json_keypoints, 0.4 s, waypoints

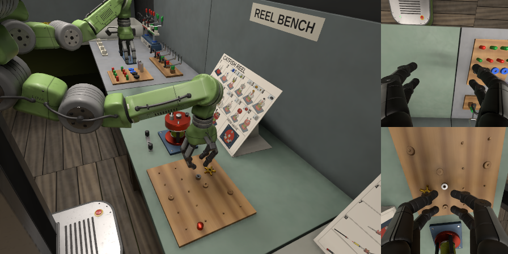R 508 -291 75, -1 1 -100, -99 10 1, 23, tips 18 -20 147, 18 20 146, -18 20 146, -18 -20 147. L 447 400 203, 0 0 -100, -1 100 0, 108, tips 18 62 147, 18 -62 146, -18 -62 147, -18 62 147. Base. Camera 229 -758 588, 38 73 -57, 90 -43 6
{"right": {"points": [508.9, -292.0, 195.3, 529.6, -293.3, 75.2, 486.4, -288.9, 75.5], "thumb": [18.4, -19.6, 147.0], "index": [18.4, 19.8, 146.2], "middle": [-18.4, 20.0, 146.5], "ring": [-18.4, -19.8, 146.6]}, "left": {"points": [446.6, 399.8, 323.4, 446.1, 463.7, 203.3, 447.1, 335.4, 203.5], "thumb": [18.1, 62.4, 146.8], "index": [18.4, -61.9, 146.4], "middle": [-18.4, -62.1, 146.8], "ring": [-18.4, 61.5, 146.8]}, "base": [0.0, 0.0, 0.000]}

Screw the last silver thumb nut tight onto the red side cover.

{"right": {"points": [507.1, -291.6, 145.7, 528.5, -293.4, 25.6, 485.3, -288.6, 25.7], "index": [18.4, 19.1, 146.1], "middle": [-18.4, 20.1, 146.4], "ring": [-18.4, -19.9, 146.6]}, "left": {"points": [446.4, 400.3, 323.3, 445.9, 464.2, 203.1, 446.9, 335.9, 203.4], "thumb": [18.7, 62.7, 146.5], "index": [18.4, -61.8, 147.2], "middle": [-18.4, -61.7, 147.1], "ring": [-18.4, 62.2, 146.7]}, "base": [-0.1, -0.1, 0.000]}
